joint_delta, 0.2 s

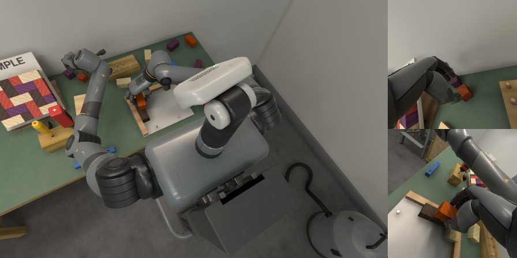R joints 41 37 -50 119 63 -67 -9, 458 52 108, 1 3 -100, 14 99 4, 32, tips 16 24 123, 26 71 124, 6 72 124, -14 42 57. L joints 44 28 -37 70 1 -72 70, 754 242 92, 19 11 -98, -84 -50 -22, 45, tips 16 -16 124, 26 -78 125, 6 -77 125, -13 -41 67. Torso joints 664. Base. Camera -43 147 905, 30 -28 -91, -49 -87 10

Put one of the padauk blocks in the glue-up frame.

R477561538508599495385485t501511498i499494499m500495499r500500500 L514478488439473513541500t500500500i500500500r500500500 B500500500
